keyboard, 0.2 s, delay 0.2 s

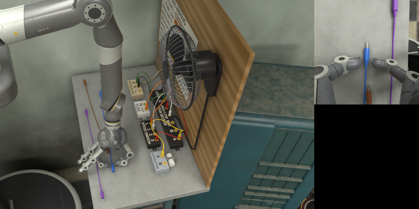R -95 1204 785, 1 92 -40, -97 -9 -22, 19, tips 0 -22 157, 30 125 157, 0 21 160, -30 124 157. Base. Camera 1211, 5 73 68, 100 -7 0

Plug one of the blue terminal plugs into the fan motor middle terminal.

> x4 thumb 0 4 -1 middle 0 -4 0
